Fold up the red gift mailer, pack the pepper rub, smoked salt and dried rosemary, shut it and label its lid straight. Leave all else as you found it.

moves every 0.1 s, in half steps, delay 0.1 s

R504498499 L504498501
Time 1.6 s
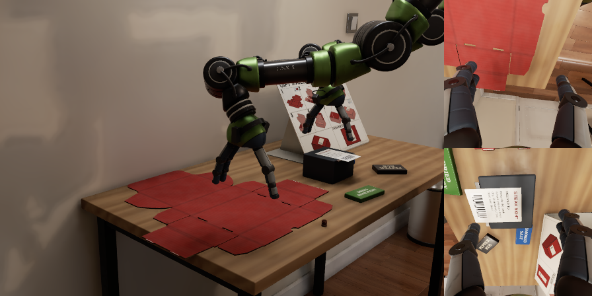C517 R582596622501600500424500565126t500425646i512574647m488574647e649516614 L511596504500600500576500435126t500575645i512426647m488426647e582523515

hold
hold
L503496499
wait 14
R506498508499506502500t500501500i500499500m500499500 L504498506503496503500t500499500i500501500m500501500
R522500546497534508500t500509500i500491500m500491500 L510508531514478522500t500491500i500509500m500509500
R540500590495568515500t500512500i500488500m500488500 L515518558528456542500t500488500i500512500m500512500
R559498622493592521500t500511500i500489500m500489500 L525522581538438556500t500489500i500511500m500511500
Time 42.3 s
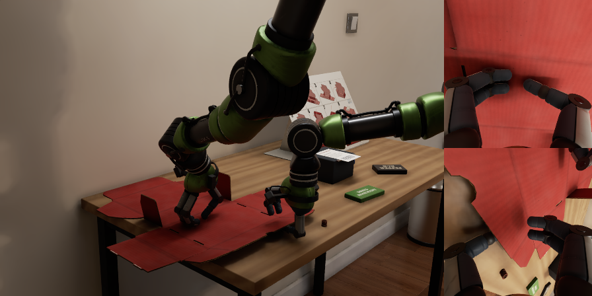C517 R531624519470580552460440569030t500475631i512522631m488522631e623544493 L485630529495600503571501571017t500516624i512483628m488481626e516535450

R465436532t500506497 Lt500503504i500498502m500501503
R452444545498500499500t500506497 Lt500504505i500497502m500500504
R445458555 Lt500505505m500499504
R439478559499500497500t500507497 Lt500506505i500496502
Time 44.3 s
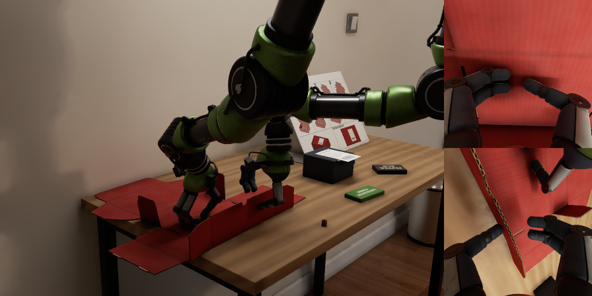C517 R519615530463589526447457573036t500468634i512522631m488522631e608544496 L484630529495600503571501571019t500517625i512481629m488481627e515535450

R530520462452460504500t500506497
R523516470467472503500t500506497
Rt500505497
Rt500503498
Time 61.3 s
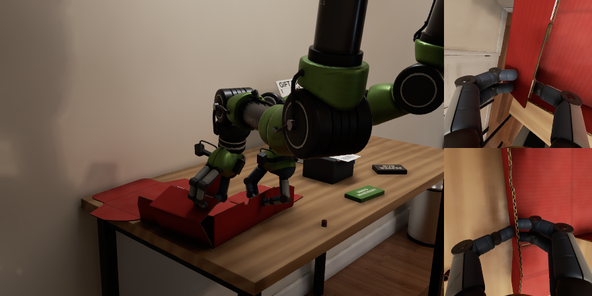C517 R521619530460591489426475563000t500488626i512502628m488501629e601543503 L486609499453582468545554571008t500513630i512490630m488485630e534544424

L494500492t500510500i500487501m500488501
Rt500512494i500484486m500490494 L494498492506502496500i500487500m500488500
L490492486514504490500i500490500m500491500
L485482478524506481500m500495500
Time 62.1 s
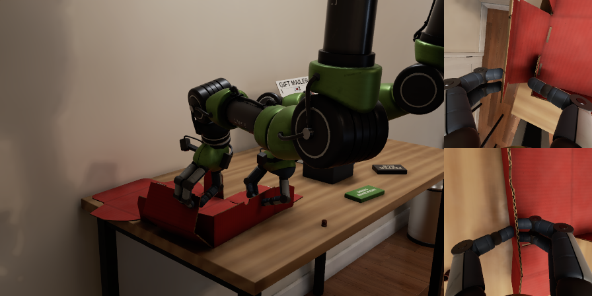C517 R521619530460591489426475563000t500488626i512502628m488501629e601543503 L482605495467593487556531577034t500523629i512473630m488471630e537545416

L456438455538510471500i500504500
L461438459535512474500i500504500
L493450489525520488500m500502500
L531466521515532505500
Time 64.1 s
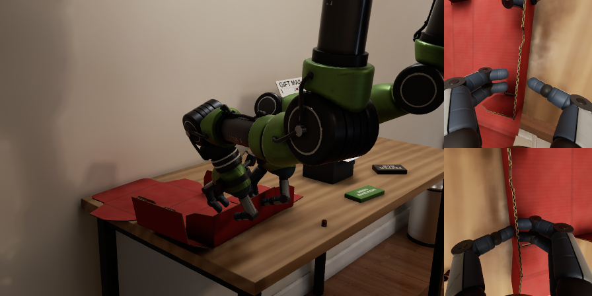C517 R521619530460591489426475563000t500488626i512502628m488501629e601543503 L503616507501590544574529439028t500523629i512478630m488478630e535544420

L501508498497500497500
hold
hold
hold
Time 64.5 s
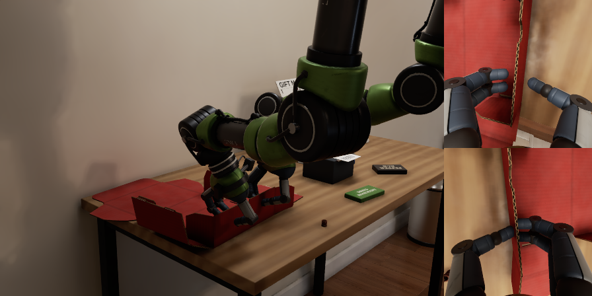C517 R521619530460591489426475563000t500488626i512502628m488501629e601543503 L503618506503591542574526439028t500523629i512478630m488478630e533544422

R499500497t500506497i500491493m500495497 L503500499t500495500i500504500m500505500
R499498497t500501500i500499500m500499500
R499494497t500499500i500501500m500501500 Li500504500
R501486498501502503500t500498500i500502500m500503500 L505500498500498500500t500495500i500505500m500505500
R507460498505514504500t500497499i500503499m500504499 Lm500505500
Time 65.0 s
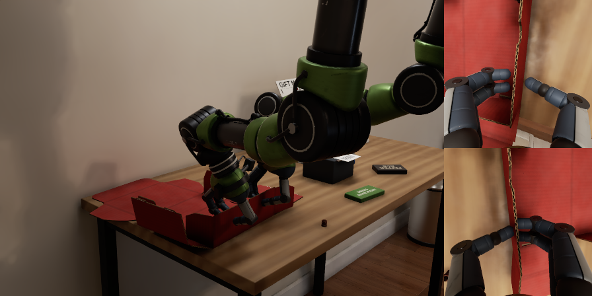C517 R521619530460591489426475563000t500486627i512504629m488502629e601543502 L503619506503591542574526439020t500519629i512481630m488482630e533544422

R517434495504532506500t500492501i500512500m500513500 L507498498t500495500i500504500
R527430495497550503500t500486502i500517501m500518501 Lt500495500i500505500m500505500
R534442495484564498500 L504498499501500503500t500495500m500505500
R537464498471572492500t500495501i500508501m500509501 Lt500501500i500505500
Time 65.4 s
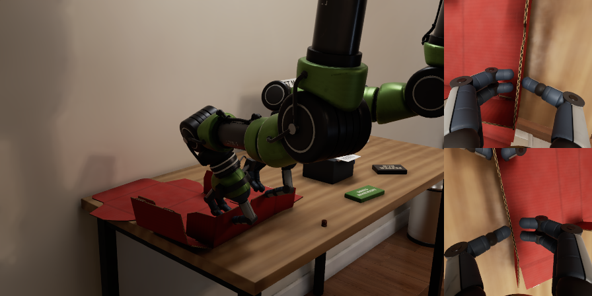C517 R522611529457590496436473572018t500478628i512514629m488513629e608544498 L503619506503591542575526439010t500513629i512486630m488487630e533544422

R536478500460578488500t500502501 L500500500t500502500i500505500m500505500
R535488504455578489500t500505501 L500500500500500500500i500505500m500505500
R536492506453580488500 Li500505500m500505500
R536494506453578488500 Lt500498499i500500499m500500499
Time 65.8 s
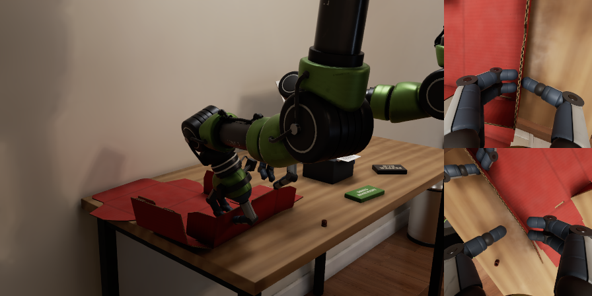C517 R528606529461592497472492596029t500475629i512521630m488522630e613545496 L504619506502591542575527439004t500514629i512492630m488493630e533544422

R537494509453578488500 Lt500492495i500503497m500503497
R537496511453578488500 Lt500485490i500508494m500508494
R535500514453578488500 Lt500483487i500512492m500512492
R536508519457570489500 Lt500486490
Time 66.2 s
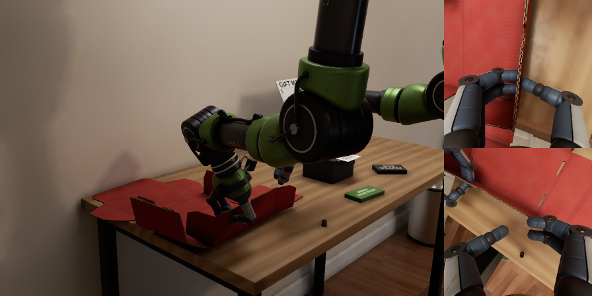C517 R534605531464593488517519597027t500477630i512521630m488522630e616545493 L504619506502591542575527439000t500510627i512494629m488495629e533544422

R538522524465560490500 Lt500486490i500512493m500512493
R538542530477540494500 Lt500486491
R536556532
R526546524
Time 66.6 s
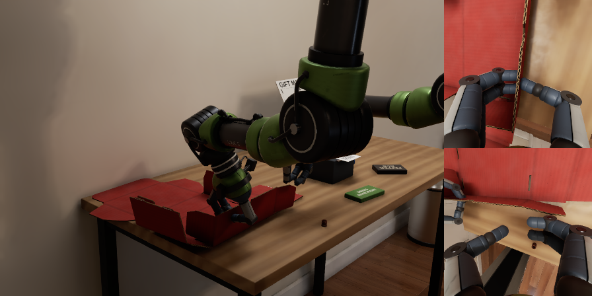C517 R540608535464592481551536578027t500477630i512521630m488522630e618545490 L504619506502591542575527439000t500509626i512495628m488496628e533544422

R514526514
hold
hold
hold
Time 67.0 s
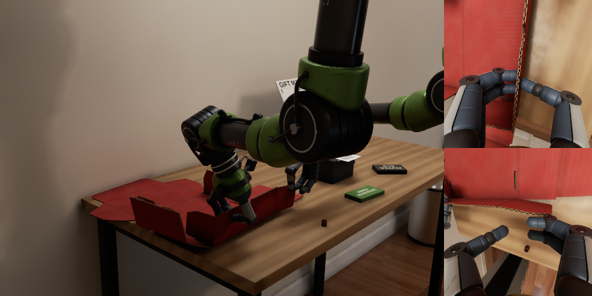C517 R543614538464591480554537576027t500477630i512521630m488522630e616545492 L504619506502591542575527439000t500509626i512495628m488496628e533544422

hold
hold
L501498498
hold
L501498496
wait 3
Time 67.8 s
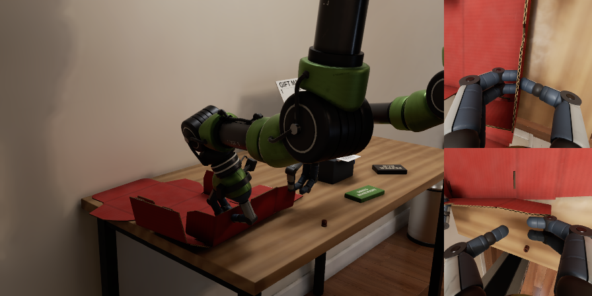C517 R543614538464591481553537576027t500477630i512521630m488522630e616545492 L504618506502591542575527439000t500509627i512495628m488496628e534544421

R497500501 L501504498
R494500504 L500508500
R489500507502502501500 L497508501
R486498510499502502500 L497506501
R476496527493500508500 L496506501499502497500
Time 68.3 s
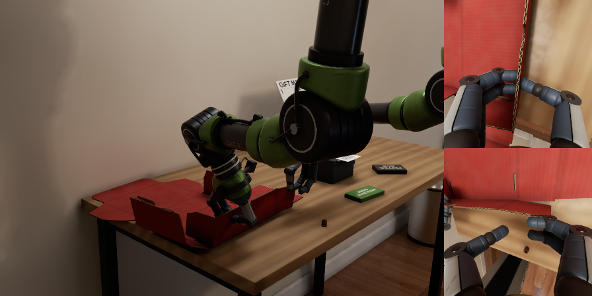C517 R542614539464591481554537576027t500477630i512521630m488522630e616545493 L503619506502591542575527439000t500509627i512495628m488496628e533544422

R463494546486496514500 L495506502
R445494553486496514500
R433496546489498513500i500501501 Lt500487492i500513492m500512492
R423496526495498509500
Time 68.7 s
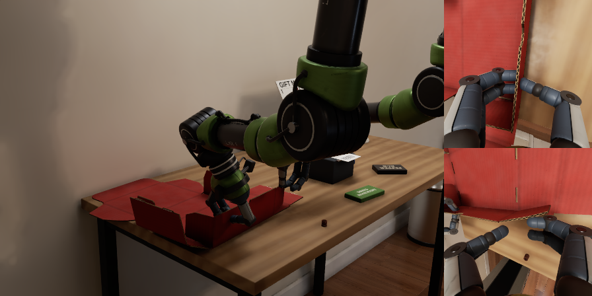C517 R537614544459588476551544574027t500477630i512521630m488522630e611544501 L503619507503591542575526439000t500509626i512494628m488496628e532544423

R418496503
R421498478503500503500
R425498459
R440500443
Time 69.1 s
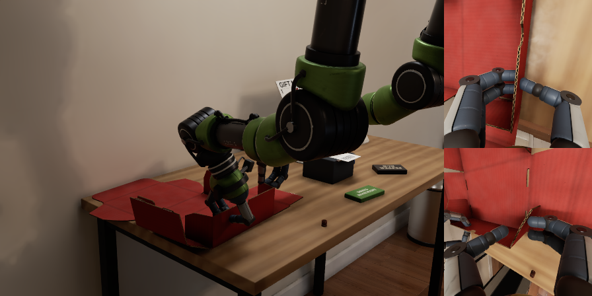C517 R524613547456586473548548574028t500477630i512522631m488522630e604543509 L503619507503591542575525438000t500509626i512494628m488496628e532544423

R452498430
R473498420
R492498419499500502500
R502498439
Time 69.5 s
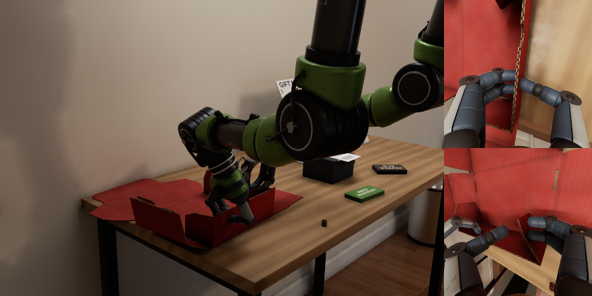C517 R515613537456586475548547574028t500477630i512522631m488523630e604543505 L503619507503591542575526438000t500509626i512495628m488496628e532544423

R504500470
R498500512m500499501
R493500544m500498501
R501500564
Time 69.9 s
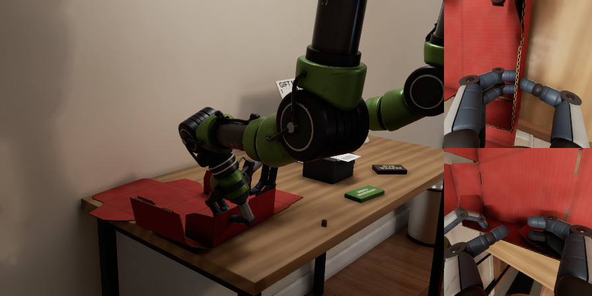C517 R515613530455586474548547574028t500477630i512522631m488522630e607544502 L503619507503591542575526438000t500509626i512495628m488496628e532544423

R514500569m500499500
R531498564 Lt500488493i500514491
R539492563503500499500
R526472571510502489500m500501500
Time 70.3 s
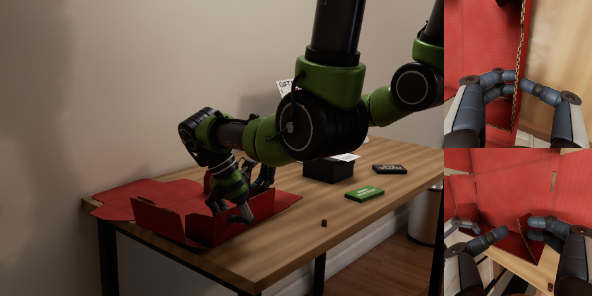C517 R516613541455585474548548574028t500477630i512522631m488521631e603543508 L503619507503591542575526438000t500509626i512495628m488496628e532544423

R495448585522506480500
R453446592530508470500
R418460590535510468500
R392476585535510466500
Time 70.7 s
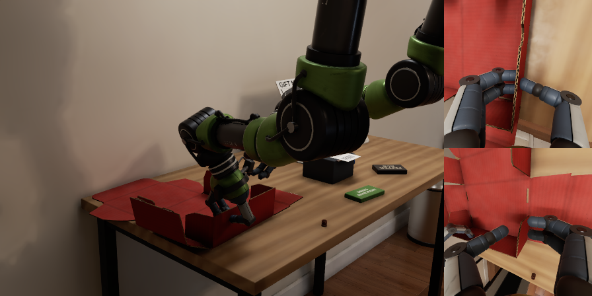C517 R517608554462591483553536576028t500477630i512522631m488522631e600542512 L503619507503591542575526439000t500509626i512495628m488496628e532544423

R381490579535510468500
R387508568531508471500
R404528555527506478500
R439550534520504486500
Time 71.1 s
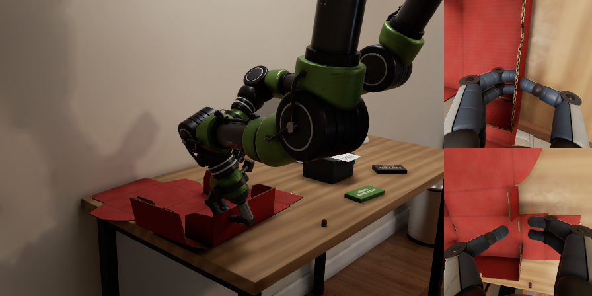C517 R499606569480598503562510578028t500477630i512522631m488522631e583534523 L503619507503591542575526438000t500509626i512495628m488496628e532544423

R471562515
R492550504
R501528498
hold
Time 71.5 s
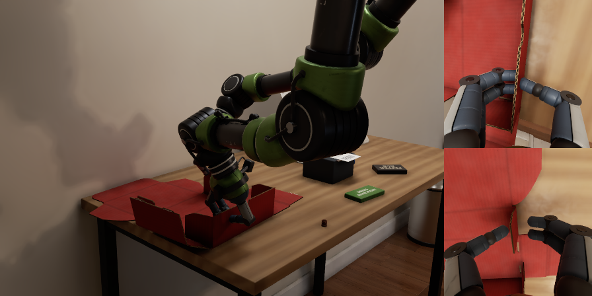C517 R492615573487599511564500577028t500477630i512522631m488522631e572526530 L503619507503591542575526438000t500509626i512495628m488496628e532544423

Lt500488494i500514490
hold
hold
R501502498t500505500i500494500m500494500 L501508498
R501504498
